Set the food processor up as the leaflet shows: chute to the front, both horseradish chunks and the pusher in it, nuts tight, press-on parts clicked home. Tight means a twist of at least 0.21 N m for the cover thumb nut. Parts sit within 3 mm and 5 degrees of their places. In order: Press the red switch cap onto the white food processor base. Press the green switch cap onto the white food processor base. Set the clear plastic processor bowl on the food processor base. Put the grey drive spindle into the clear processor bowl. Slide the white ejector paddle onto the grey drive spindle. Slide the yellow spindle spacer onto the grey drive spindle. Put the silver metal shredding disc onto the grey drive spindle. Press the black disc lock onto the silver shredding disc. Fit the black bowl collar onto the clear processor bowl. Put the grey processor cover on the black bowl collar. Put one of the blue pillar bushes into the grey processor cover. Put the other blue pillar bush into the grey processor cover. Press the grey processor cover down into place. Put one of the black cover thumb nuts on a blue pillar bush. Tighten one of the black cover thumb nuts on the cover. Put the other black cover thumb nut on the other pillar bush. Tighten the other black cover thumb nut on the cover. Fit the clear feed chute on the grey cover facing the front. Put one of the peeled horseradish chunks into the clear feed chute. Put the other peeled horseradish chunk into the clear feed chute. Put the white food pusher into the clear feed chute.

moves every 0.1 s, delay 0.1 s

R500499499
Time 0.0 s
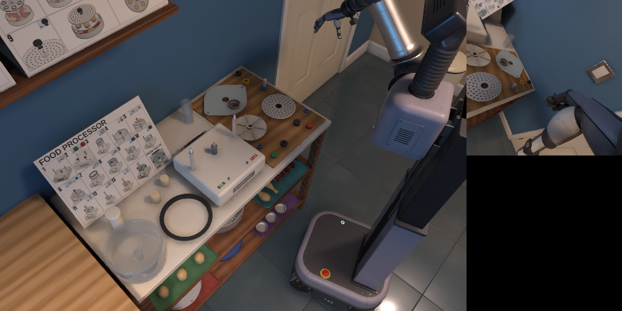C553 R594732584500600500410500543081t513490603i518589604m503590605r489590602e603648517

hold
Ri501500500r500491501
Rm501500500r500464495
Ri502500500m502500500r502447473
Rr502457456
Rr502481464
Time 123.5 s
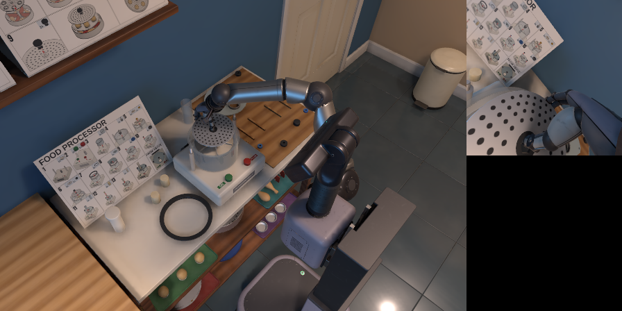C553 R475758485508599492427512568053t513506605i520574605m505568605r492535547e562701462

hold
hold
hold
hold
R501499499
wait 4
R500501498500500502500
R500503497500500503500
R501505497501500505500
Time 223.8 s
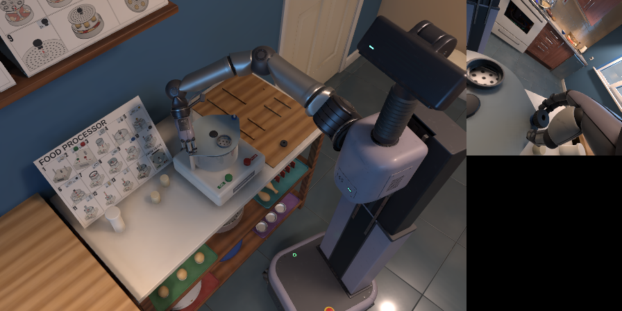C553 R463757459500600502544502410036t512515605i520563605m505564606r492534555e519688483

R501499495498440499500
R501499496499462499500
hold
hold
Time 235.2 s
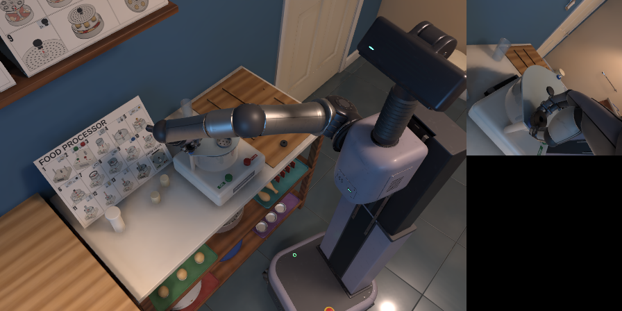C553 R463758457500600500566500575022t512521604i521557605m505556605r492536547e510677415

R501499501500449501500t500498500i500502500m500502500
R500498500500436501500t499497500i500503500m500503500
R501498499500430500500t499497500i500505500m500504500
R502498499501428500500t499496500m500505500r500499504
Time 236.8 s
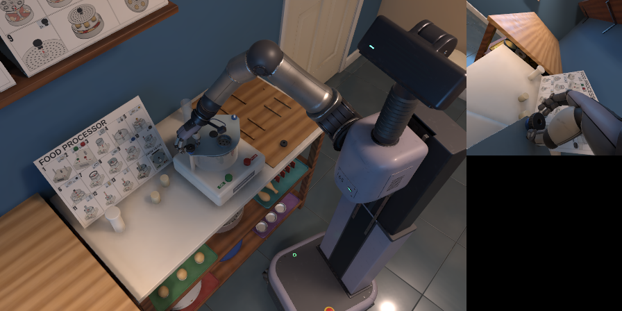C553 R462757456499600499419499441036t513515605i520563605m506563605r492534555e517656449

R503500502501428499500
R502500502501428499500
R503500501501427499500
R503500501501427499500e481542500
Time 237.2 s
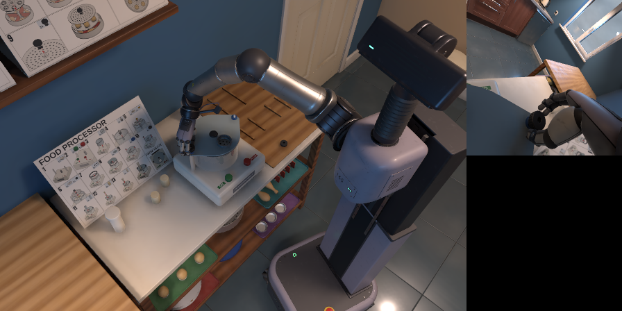C553 R462758457499600500485500401035t513515605i520563605m506563605r492534555e511668451

R503499500500428499500
R502499501500428499500e483542485
R502499501500432499500
R502499499500450499500e490527476
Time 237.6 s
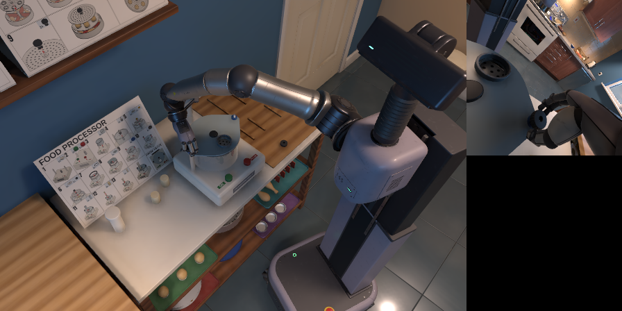C553 R463758458500600501568501426035t513515605i520563605m506563605r492534555e505680447

R502499498500471499500
R502499498500488500500
R501499499
hold
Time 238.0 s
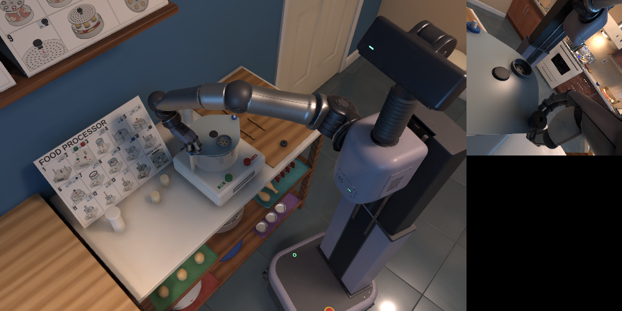C553 R463758457500600500584500445035t513515605i520563605m506563605r492534555e504684443

hold
R501499499500504500500t500505500i499496500m500497500
R501499499500509500500t500513500i499489500m500489500
R501499500500519500500i500489501m500489501
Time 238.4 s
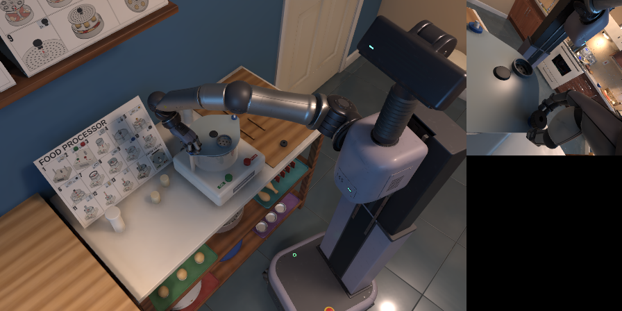C553 R463758457500600500583500444031t513517605i520561605m506561605r492534555e504684443

R501499500500529500500t500502499i500500499m500501500
R501499500500543500500t501509497i499498498m499500498r500500499
R501500500500556500500t503517494i498494497m499496496r500500497e510472513
R501499500500564500500t504517495i499493498m499494497
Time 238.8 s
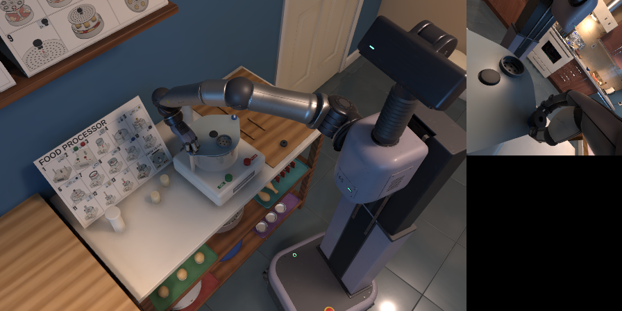C553 R463758457500600501560500420024t511522604i520558605m505558605r492534555e505679446

R502498499500568500500t503511497i499494499m500496499
R501498499500570500500t503512497i499493499r500500498
R501498499500571500500t503514496i499492498m500495499r500500498e519461498
R501498499500571500500t504516495i499492498r500500498
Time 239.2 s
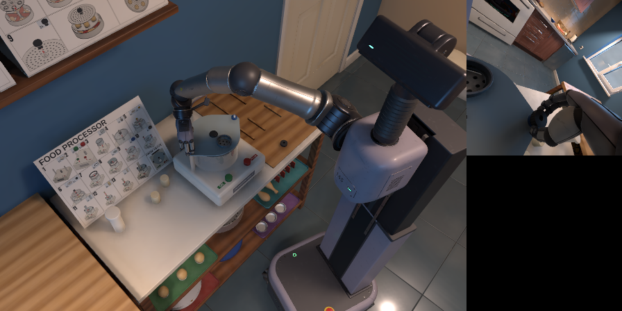C553 R462758457500600500481500402023t512522604i520558605m505557604r492534551e510667447

R501498499500570500500t503518494m500495498r500500498
R501498499500570500500r500500498
R501498499500570500500r500501498
R501498499500570500500
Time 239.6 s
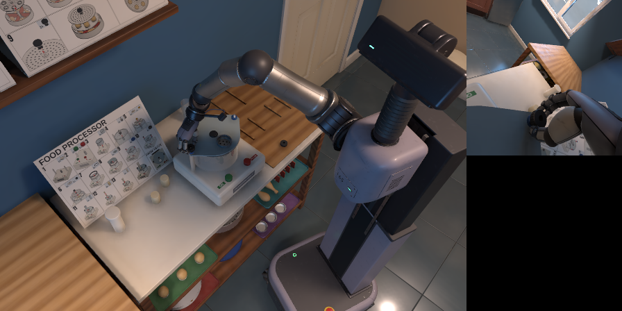C553 R463758458500600500424500435022t512522604i520557605m505556604r492534549e516657443

R501498499500570500500
R501498499500570500500m500496499r500501499
R500498499500570499500
R500498499501570500500
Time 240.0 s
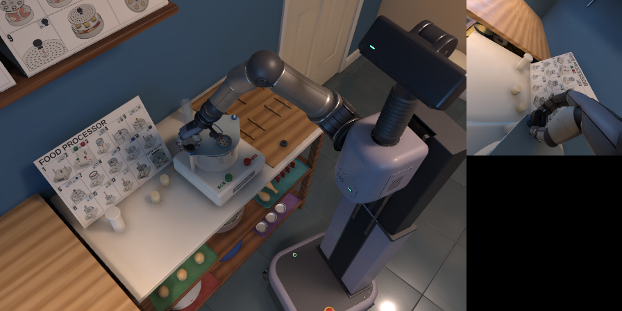C553 R463758458500600499401501516022t512521604i520557605m505556604r492535548e520654430

R500498499501570500500
R500498499501570501500
R499499498500570501500t504519494r500501499e499522464
R499499498500570501500
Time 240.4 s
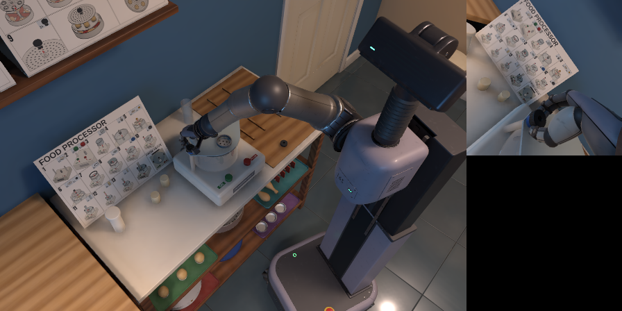C553 R463758458500600500433500574023t512521604i520557605m505556604r492535547e521659413

R499499498500570500500m500497499
R499499499500570500500
R499499499500570500500
R499499499500570500500
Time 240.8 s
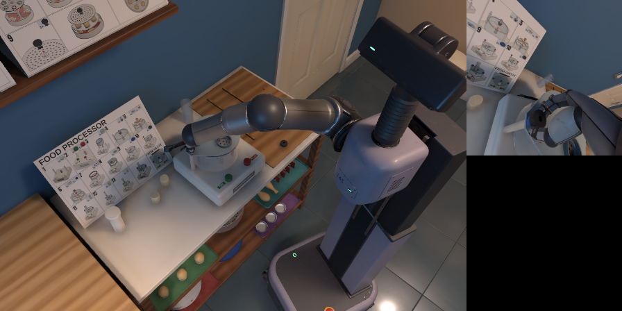C553 R463758457499600499513501599023t512521604i520557605m505556604r492536547e516668410

R499499499500566499500
R499499500500548499500i499493498
hold
R500498501
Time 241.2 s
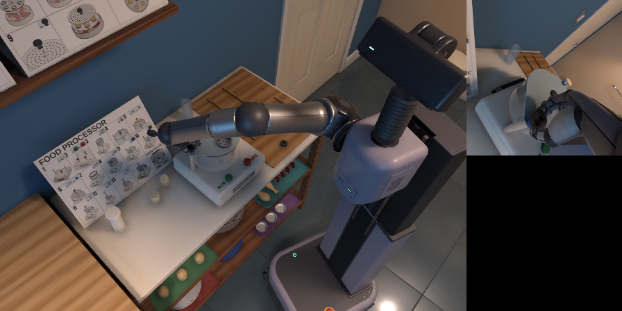C553 R463758457500600500564501577022t511522604i520557605m505556604r492536547e510677416

R500498501501504500500
hold
hold
hold
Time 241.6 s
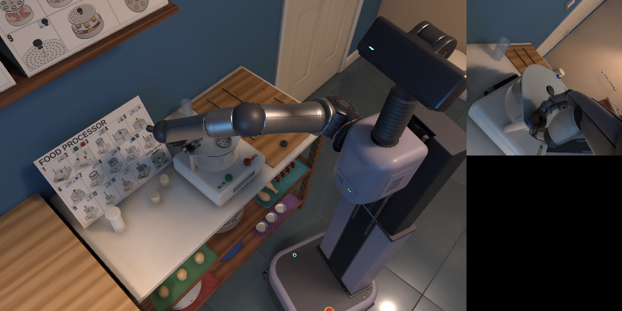C553 R463758457500600500569500572022t512522604i520557605m505556604r492536547e510678417

R500498501500493501500t504514496i499494498m500497499
R500499502500484501500t501505499i500498499m500499499
R500499502500466501500t500499500i500501500m500501500
R499498502500448500500t500498500i500502500m500503500e518474482
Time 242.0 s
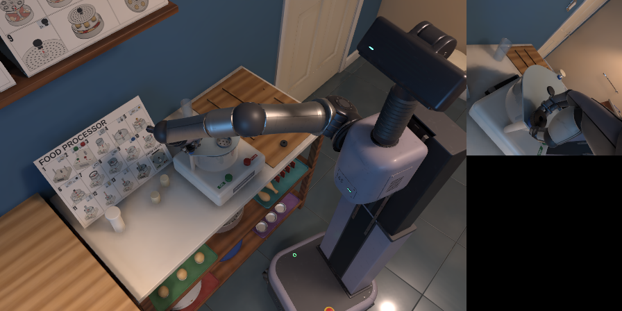C553 R463758457499600500559501581025t512520604i520558605m505557604r492536547e511676415

R500498501500435500500t500498499i500504500m500504500
R501498500501430500500t500497499i500504500m500504500
R501498498501427500500i500502500
R501498498501426500500
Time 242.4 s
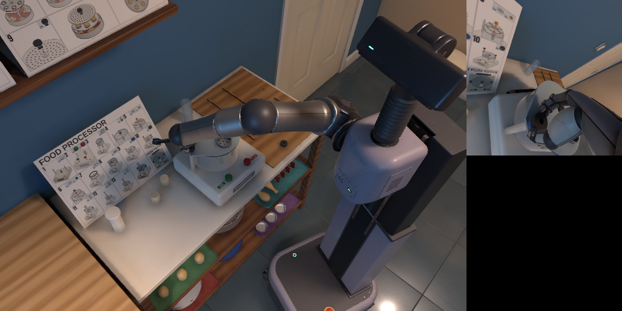C553 R463758458500600500491500600033t512515603i520562605m505561604r492536547e518666410

R501498498500426500500t499500500
R501499498500426500500
R501499498500427501500t499501500e500477541
R501499497500427501500e497481553
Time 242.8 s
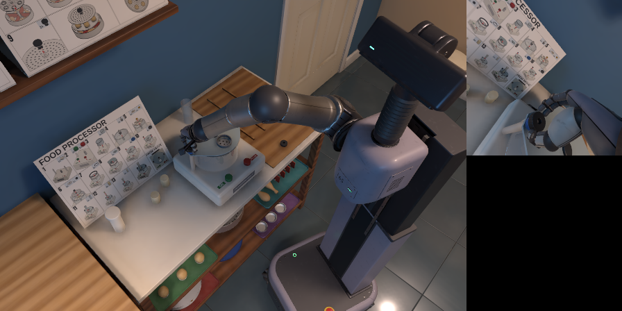C553 R462758458501600500429501570034t512515603i520562605m505562604r492536547e521657417

R501499497499427501500r500499502e496485566
R501500497499427500500
R501500497499427500500t501500501i500501501m500501501r500499504e497498573
R501499498499427501500r500499505
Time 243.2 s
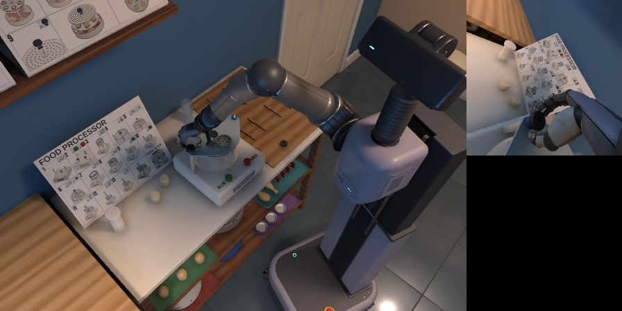C553 R462758457501600500401501488034t511516604i520562605m505562605r492535549e519653438

R502499499499427500500
R503500500500427500500r500499503
R503501501501427499500
R503501502501427499500t500501500
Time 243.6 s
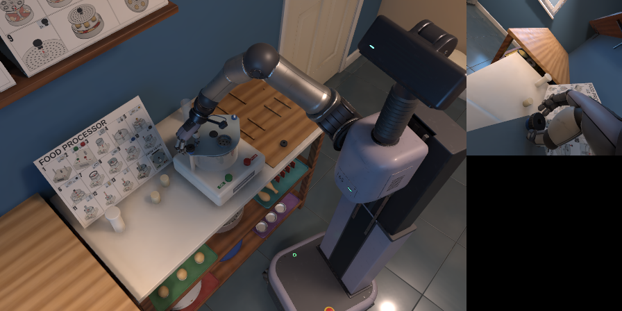C553 R462758456499600499432499427036t512514604i520563606m505563605r492534553e515659448

R502500503501427499500
R502499502501427499500
R503499501500428499500r500500501
R503499501500428499500
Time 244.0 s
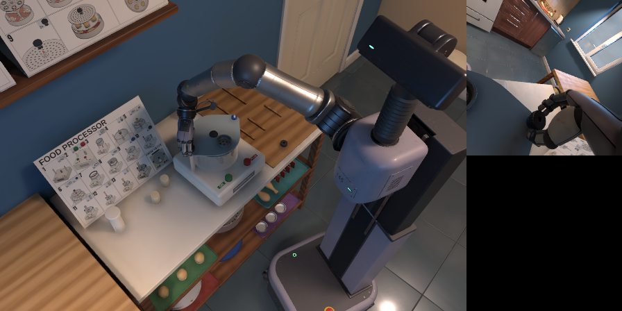C553 R462758457500600501506501400035t512515604i520563606m505563605r492534554e508672449

R502499500500428500500r500500501e485539492
R502499500500431500500r500500501e488534483
R502499499500450500500
R502499499500471499500
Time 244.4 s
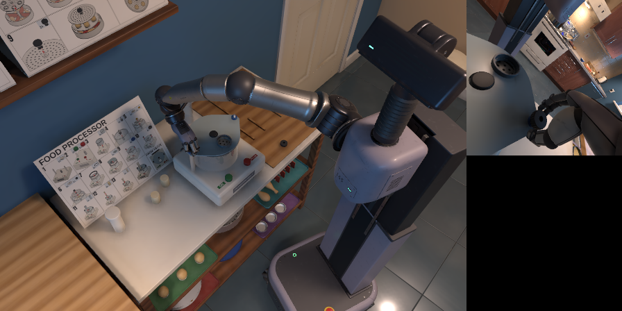C553 R463758457499600500574501432035t512515604i520563606m505563605r492534555e504682445

hold
hold
hold
hold
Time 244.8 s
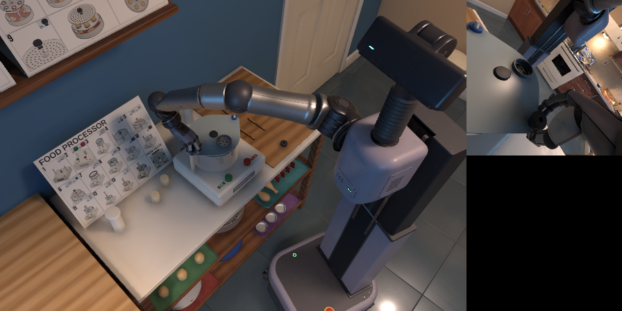C553 R463758457500600500584500446035t512515604i520563606m505563605r492534555e504684444

R501499499500504500500t500504500i500495500m500496500
R501499499500510500500t500512500i500488500m500488500
R501499500500519500500t500512500i500491500
R501499500500529501500t500504499i499498499m500499499
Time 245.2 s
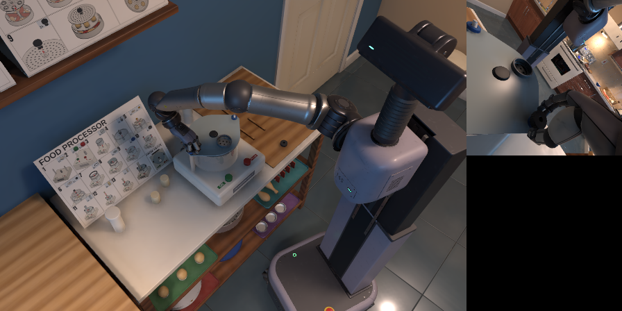C553 R463758457501600500579500439024t512520605i521557606m506556606r492534555e504684445

R500500500500543501500t502511496i498495497m499497497r500500498
R500500500500556500500t504519494i498492497m499493496
R500499499500565500500i499490497r500500497
R500498499500569500500t503518495i499488497m500491497
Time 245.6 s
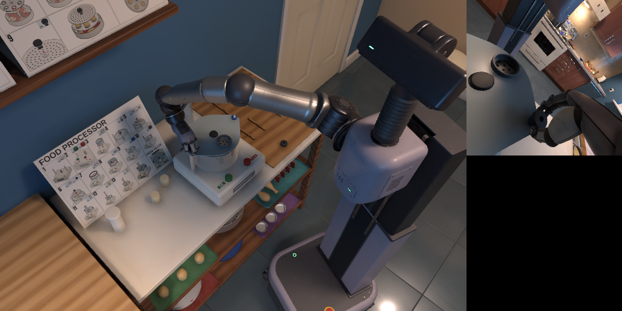C553 R463758457500600500537500407023t512522604i520558605m505557605r492534553e506677447

R500498499500570500500r500500498
R500498500500570500500t502519494r500500498e518462498
R501498500500570500500m500493497r500500498
R501498500500570500500
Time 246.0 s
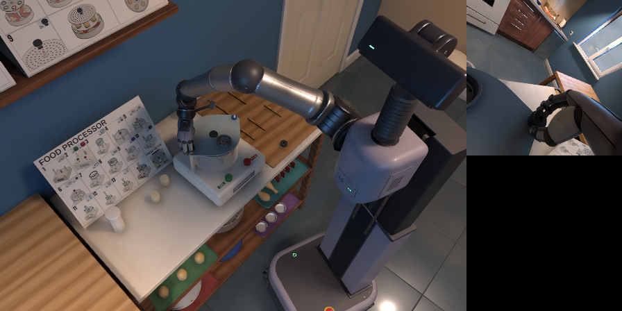C553 R463758457500600500462500407022t513521604i521556605m505556605r492534550e512665447

R501498500500570500500i498490497r500500498
R501498500500570500500
R501498500500570500500
R501498500500570500500m499494498r500501499
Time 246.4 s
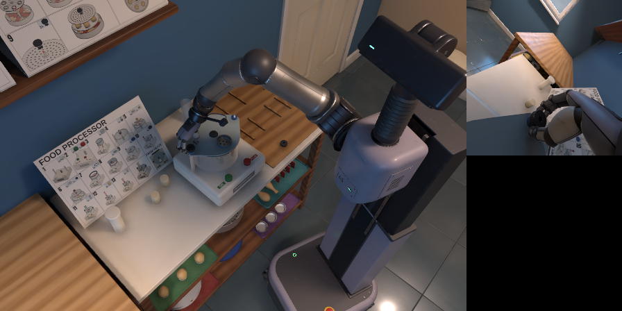C553 R463758457500600500413500451022t512521604i520556605m506555604r492534549e517656441

R501499500500570500500
R501499500500570500500
R501499500500570500500m500494498r500501499
R500499499500570500500
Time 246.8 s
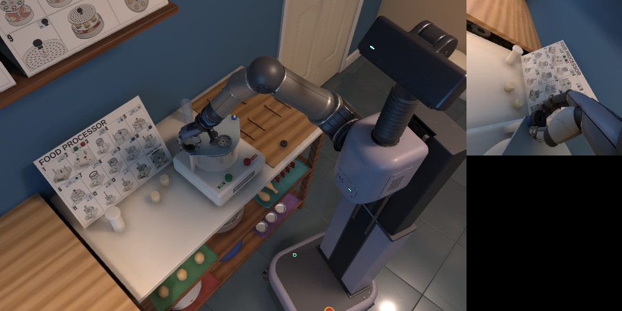C553 R463758458500600500406501535022t512521604i520556605m505555604r492535548e520655424

R500499499500570500500
R500499499500570501500e499522464
R500499499500570501500
R500499499501569500500
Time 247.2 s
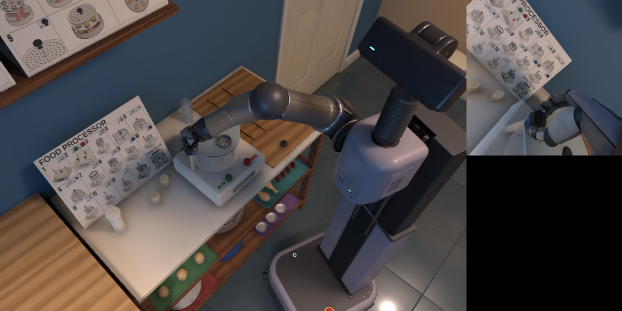C553 R463758458500600499449501586022t512520604i520556605m505555604r492536547e520661411

R500499499501569500500
R500499499500569500500
R500499499500570500500
R500499499500566499500
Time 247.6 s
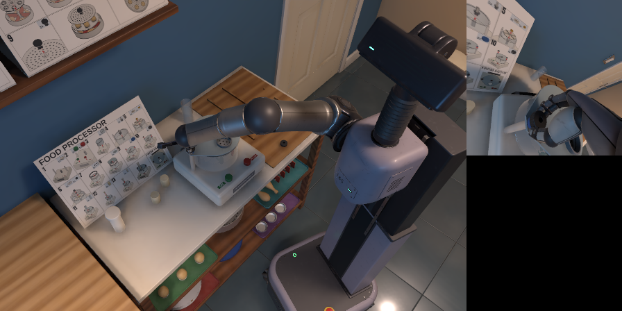C553 R463758458499600499532501595022t511520604i520556605m505555604r492536547e514671412

R500499499500548499500
hold
R500499500501511500500t505521494r499501500
hold
